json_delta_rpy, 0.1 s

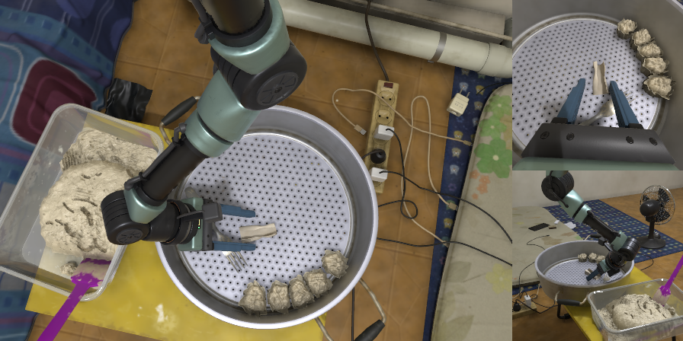R 188 92 270, -15 68 -71, 98 22 0, 47. Camera 277 117 1088, -24 -4 -97, -21 98 1

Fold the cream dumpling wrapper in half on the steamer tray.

{}
